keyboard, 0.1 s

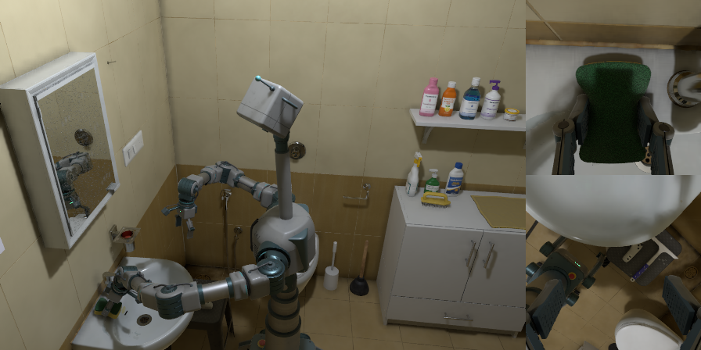R -329 1126 1468, -14 99 -10, -60 0 80, 96. L -616 1336 1236, -50 86 5, 12 1 99, 46. Base. Camera 2162, 1 50 87, 100 -1 0

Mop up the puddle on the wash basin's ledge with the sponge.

L> f1 s4 x2
